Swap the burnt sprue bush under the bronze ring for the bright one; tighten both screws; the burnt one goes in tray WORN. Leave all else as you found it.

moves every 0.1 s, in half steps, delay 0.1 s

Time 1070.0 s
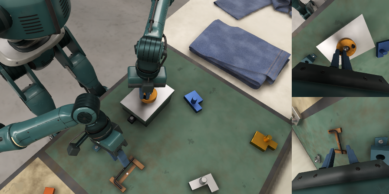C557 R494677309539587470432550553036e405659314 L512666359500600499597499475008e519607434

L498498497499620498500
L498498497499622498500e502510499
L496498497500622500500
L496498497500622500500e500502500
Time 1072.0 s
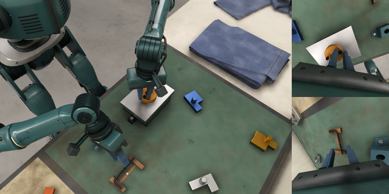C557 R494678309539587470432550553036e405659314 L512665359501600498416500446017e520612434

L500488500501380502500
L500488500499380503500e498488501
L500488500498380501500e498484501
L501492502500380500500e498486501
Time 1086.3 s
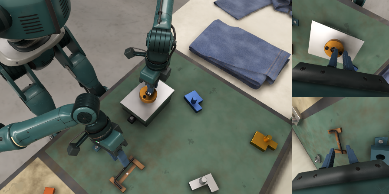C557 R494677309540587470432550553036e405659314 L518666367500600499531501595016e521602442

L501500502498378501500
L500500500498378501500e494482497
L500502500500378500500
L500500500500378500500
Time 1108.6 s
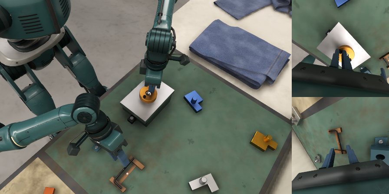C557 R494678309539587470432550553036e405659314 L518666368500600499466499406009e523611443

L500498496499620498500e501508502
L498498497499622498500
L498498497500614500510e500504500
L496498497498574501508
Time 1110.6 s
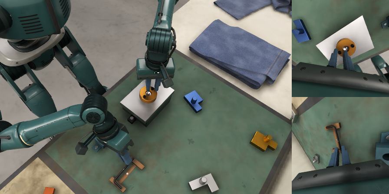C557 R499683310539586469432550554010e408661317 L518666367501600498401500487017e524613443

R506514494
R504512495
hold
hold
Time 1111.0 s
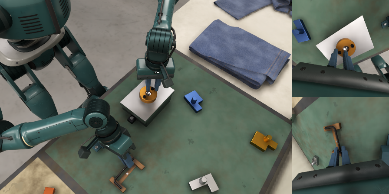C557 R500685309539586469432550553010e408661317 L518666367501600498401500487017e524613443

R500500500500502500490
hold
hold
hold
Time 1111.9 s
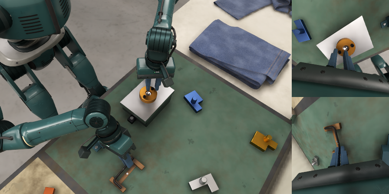C557 R500683309539586468432550554004e409660317 L518663367501600498401500487028e523611443

R502444503499490503500 L512446518497490495540
R507448512495474507500 L523454537492478486540
R512462518492454511500 L535466558487468480540e513476577
R516476525489436513500 L545474571480460477540e513480596
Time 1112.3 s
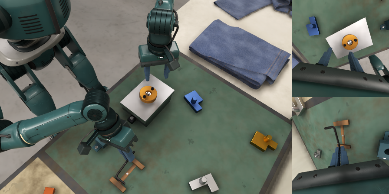C557 R502673311541587474421548538004e412654315 L523653375510599493404508472060e525606453

R518484529485426513500 L547474577477458476540e508486604
R519488533484420512500 L548474578476456477540e502494609
R520488532483418507500 L548472578472456479532
R519488530482418505500 L547472579470458480500
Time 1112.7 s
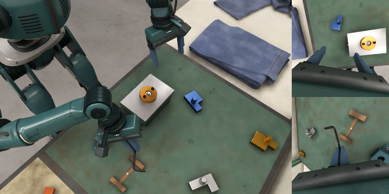C557 R506669319545589490413542475004e413649313 L535647394534592480423514438101e526605476

R519488530480420502500 L548470578469460481500
R520488532480420497500 L548472578467460482500
R519488533481420495500 L544474574466464485500
R518486531480418493500 L536478560472472486500
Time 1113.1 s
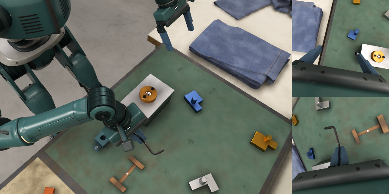C557 R510667325548588504439536430004e415646313 L544642408550582471443506418110e521610498

R518486531479418491500 L526484543479480491500
R520488532479420487500 L515492523488488495500
R519488530479422482500
R518488531478422480500
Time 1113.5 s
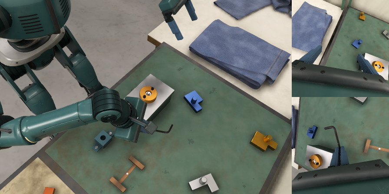C557 R514664331549585519493526404004e417643314 L547639415556576468451499413110e518612506

R518486531478424478500 L500500500
R519486530478424473500 L500500500
R519486530479424471500
R518486531478426469500
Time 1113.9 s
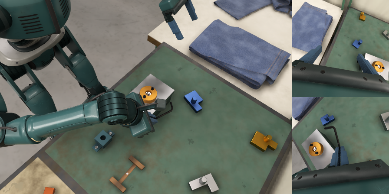C557 R519661339549579536556503417004e421642315 L547639415556576468451499413110e518612505

R518486531478426464500
R518486531478430462500
R519486533479430459500
R518486531480432456500
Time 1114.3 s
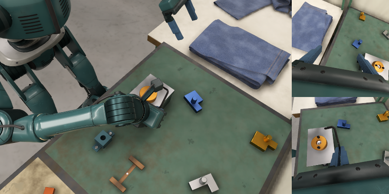C557 R522658345549573548584476452004e425643318 L547639415556576468451499413110e518612505

R518486531479434454500
R518486531480436452500
R518484531479436450500
R515484531480438447500
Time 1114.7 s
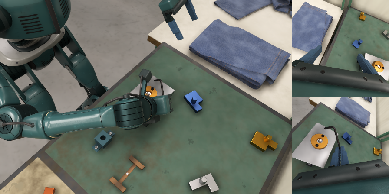C557 R526655352546563563578438505004e429643322 L547639415556576468451499413110e518612505

R517484530482440444500
R517486530483444441500
R517488530484450443500
R514492524485462453500
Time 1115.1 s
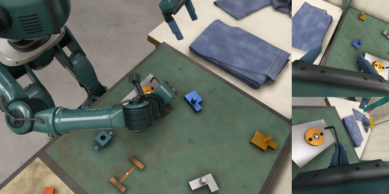C557 R530652358544553572543417535004e434643327 L547639415556576468451499413110e518612505

R510498517490474466500
R505508509495490482500
R503514505499502494500
R501512502
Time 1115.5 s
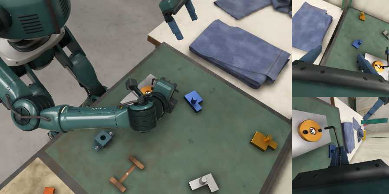C557 R531653360545550574525413543004e435645329 L547639415556576468451499413110e518612505

R501508502500504500500
hold
hold
hold
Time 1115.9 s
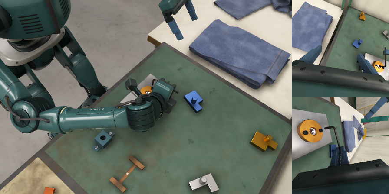C557 R531654361546550574526413542004e434646329 L547639415556576468451499413110e518612505

R501502497500498500500
R500504496500494500500
R499508494499494503500
R499510494499496503500
R501510497500500500500
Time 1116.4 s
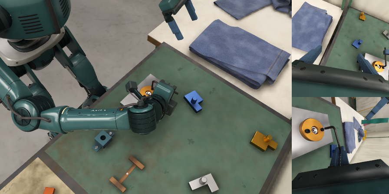C557 R531655359543550575526414543004e436645329 L547639415556576468451499413110e518612505

R503510501500504500500
R503510501500508500500
R501510502500508500500
R500510500500510500500e487522498
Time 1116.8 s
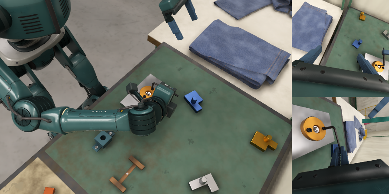C557 R532658360546550573527414542004e434647329 L547639415556576468451499413110e518612505

R500510496500514500500
R497506490500516500500
R494506490499516498500
R495504491497514499500
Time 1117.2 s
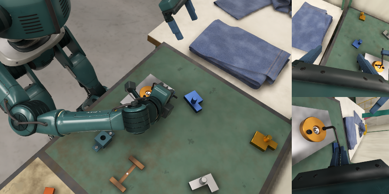C557 R531659358554550568532413539004e430652327 L547639415556576468451499413110e518612505

R496504493498510501500
R498500497500506500500
hold
hold
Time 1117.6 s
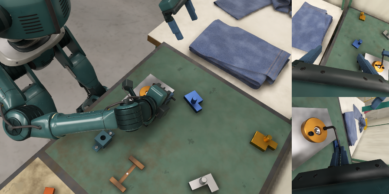C557 R530659358557550565534414537004e427654326 L547639415556576468451499413110e518612505

R500500496500504500500
R496500493500510500500
R494500490499518498500
R490502487499522498500
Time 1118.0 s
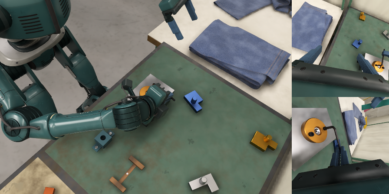C557 R530659357560550562536414535004e425655324 L547639415556576468451499413110e518612505

R487502485498528501500
R486502483499534503500
R482502485501536502500
R480502484500538500500
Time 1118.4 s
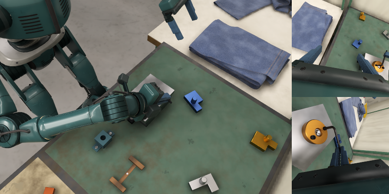C557 R527659355572551547542414527004e417658320 L547639415556576468451499413110e518612505

R479502487500538500500
R477502488501536502500
R476502490501536502500
R473502492501538502500
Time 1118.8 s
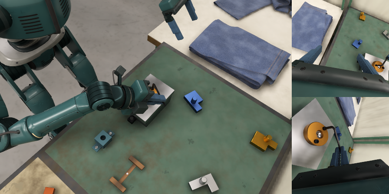C557 R523659353584550523548413514004e411661319 L547639415556576468451499413110e518612505

R472502495501538502500e494526515
R473504497502538503500
R472504500502536503500
R471504502501536502500
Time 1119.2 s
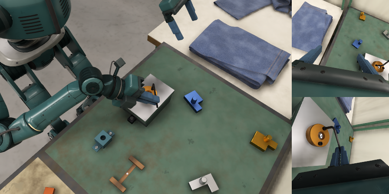C557 R518659351587550498550413500004e411666323 L547639415556576468451499413110e518612505

R472502507503538501500
R471502509504538503500e521468488
R473500513504536503500e529402449
R471500514504536503500e539380451
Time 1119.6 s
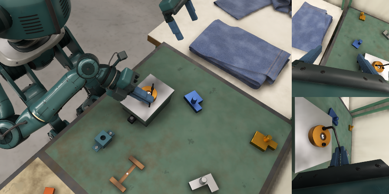C557 R514659352583550474548413486004e416659320 L547639414556576468451499413110e518612505

R469502515503538501500e547402481
R470502517504538500500e550436507
R472500520504538500500e552460524
R472500523505538502500e554476534
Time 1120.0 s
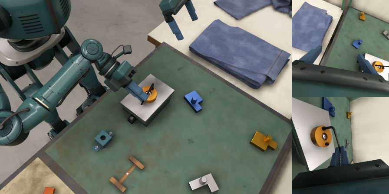C557 R510659353574550455543413475005e426643319 L547640414556576468451499413110e518612505

R473500526503538501500e555478540
R474500528504536500500e552476544
R476500532504534500500e550466545
R478500535504534500500e554408543
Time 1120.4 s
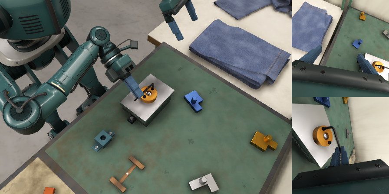C557 R506659355559550436534413464005e437637327 L547639414556576468451499413110e518612505

R479500537504536500500e555370554 Le499496498
R479500537504536500500e549378567
R480500539503536498500e539410574
R483498539503536498500e534434577
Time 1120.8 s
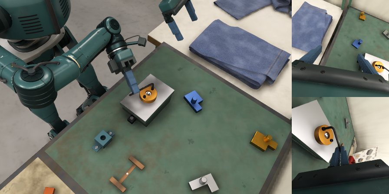C557 R502660359539550423524413456005e446613339 L547640414556576468451499413110e518612505

R487498537503530498500e525458566
R490498535503522498500e518474552
R492498530503514498500e511482535
Re506486522
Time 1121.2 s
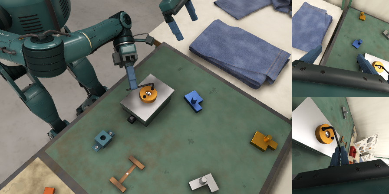C557 R501660362523549416514413453005e450606349 L547640414556576468451500413110e518612505

R496498521e502484515
R496498518e500484512
R497498515e500484512
Re501484513 L499498503
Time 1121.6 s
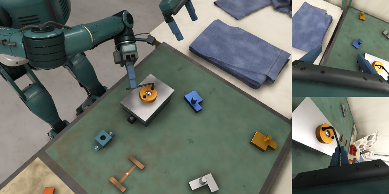C557 R501660362522550416514413452005e450603351 L547639414556576468451499413110e518612505

R497498515503500498500
hold
hold
R498498513503498498500
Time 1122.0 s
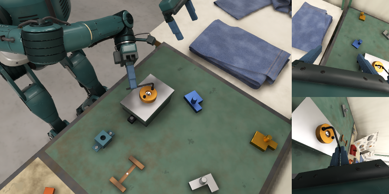C557 R501660362522550416514413452005e450602351 L547639414556576468451499413110e518612506

R500498509503496498500e497486504
R502498503503492498500e494476501
R503498498501488497500
R504498495501488497500e491482491
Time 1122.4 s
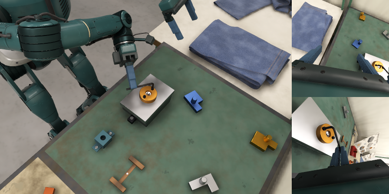C557 R501660362526551418517414452005e448598351 L547639415556576468451499413110e518612506

R506496494501492497500
R504494495
R503490498
R502486499
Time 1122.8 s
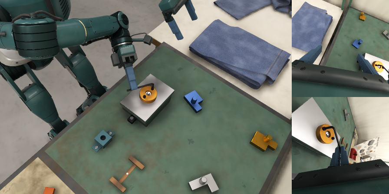C557 R501659361529552420519414452005e447597350 L547639415556576468451499413110e518612506

R502484499
hold
hold
hold
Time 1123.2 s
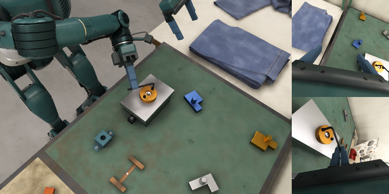C557 R502658361530552420520415452006e447596349 L547639415556576468451499413110e518612506

R499492498498500497500
R498492497498498497500
R499492494500494496500
R501492493500492496500
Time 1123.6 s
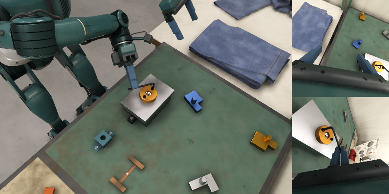C557 R502658361532552421521415452006e446595348 L548639415556576468451499413110e518612506

R501492493498492497500
R501494493498496497500
hold
hold
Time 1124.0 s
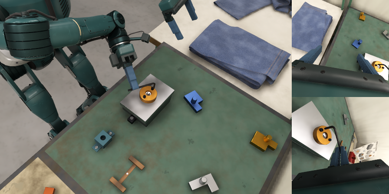C557 R502657359536551422521414454004e445594347 L547639414556576468451499413110e518612505

hold
hold
R500492500500498500500
R499486498500496500500
R501488493500488500500
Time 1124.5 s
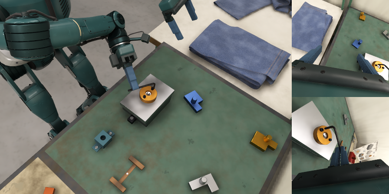C557 R502656359538551423522414454004e444593346 L547639415556576468451499413110e518612506

R503492485500478500500
R507494475499466498500
R510496469499456498500
R512498468500450500500
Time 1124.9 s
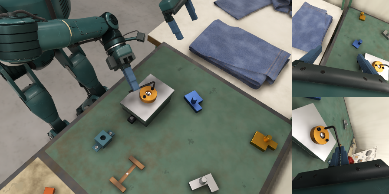C557 R503655355555550434532414461004e437589337 L547639415556576468451499413110e518612506

R513496470500450500500
R515496473500450500500
R516496475500450500500
R519496476500448500500e427502443
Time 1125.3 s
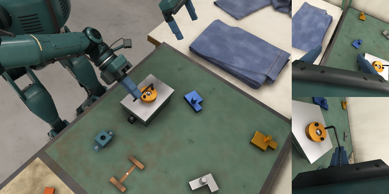C557 R507654349576551458544414475004e422588323 L547639415556576468451499413110e518612506

R518498479500448500500
R518498483500448500500e431528447
R520498487500450500500e439544449
R521498488500450500500e450542459
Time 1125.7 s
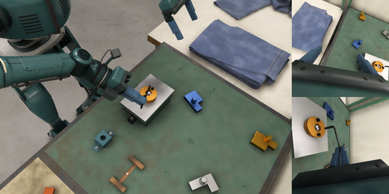C557 R510654345585551486550414491004e408593312 L547639415556576468451499413110e518612506

R520498491500448500500e463524475
R519496496502448499500e484494495
R521496500501450497500
R520494503501450497500
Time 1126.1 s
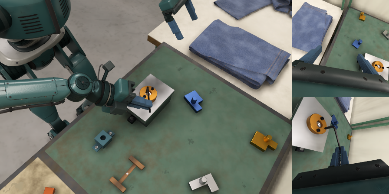C557 R514653344585550519549413509004e404593310 L547639414556576468451499413110e518612506

R515494503499454498500
R511496503500466500500
R507502505501482502500
R505506504500496500500
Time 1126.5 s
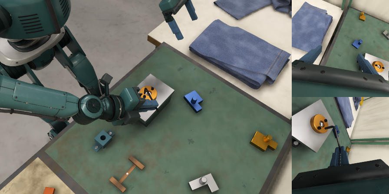C557 R518653344576549543543413522004e412585318 L547639415556576468451499413110e518612506

R504510503500504500500
R503508501
R503502501500502500500
R501500502
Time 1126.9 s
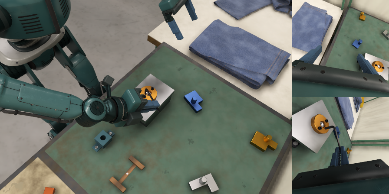C557 R518654344577549541544413522004e412587317 L547639415556576468451499413110e518612506

hold
hold
hold
R497504499
R496510500500498500500
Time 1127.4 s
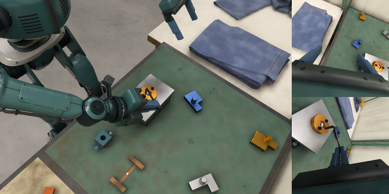C557 R518654344577549541544413522004e412587317 L547639415556576468451499413110e518612506

R494514501501498502500
R494516501
R497514502500502500500
R501512502500506500500
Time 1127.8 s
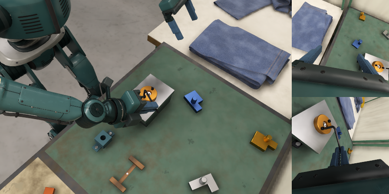C557 R517657345576549542544413522004e412589315 L547639415556576468451499413110e518612506

R503510501500508500500
R503510501500508500500
R500510500500510500500
R496510497500512500500
